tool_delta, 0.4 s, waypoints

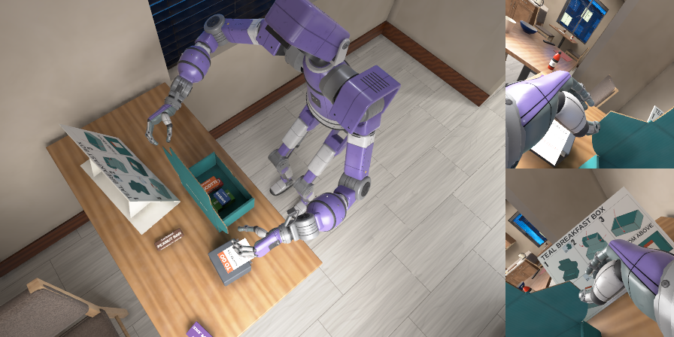R -317 1089 679, 19 35 -92, -98 2 -20, 32, tips 15 23 124, 21 70 125, 4 70 125, -13 71 122. L -26 1092 320, -88 30 38, 41 5 91, 31, tips 15 -24 124, 21 -70 125, 4 -71 125, -12 -71 122. Base. Camera 1291, 2 89 46, 100 -2 0

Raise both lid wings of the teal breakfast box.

R502502505494511499501t500500500i500500500m500499500r500500500 L506496510504505494501t500501500i500500500m500500500r500500500 B500500500
